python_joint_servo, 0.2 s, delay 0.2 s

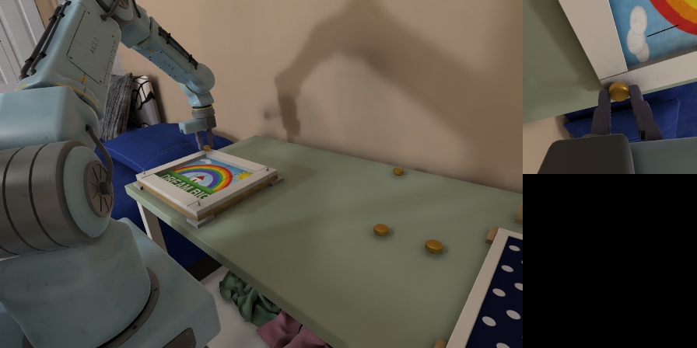R joints -56 53 -28 83 12 60 101, 521 382 54, 0 0 -100, -99 12 0, 23. Torso joints 472. Base. Camera 46 -381 341, 60 67 -42, 71 -70 -10
arm.servo_j([-0.973, 0.920, -0.485, 1.450, 0.211, 1.045, 1.756])
arm.gripper.move(0.023)
torso.move(0.472)
base.move(0.000, 0.000, 0.000)

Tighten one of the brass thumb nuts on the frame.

arm.servo_j([-0.992, 0.924, -0.515, 1.461, 0.242, 1.047, 1.841])
arm.gripper.move(0.000)
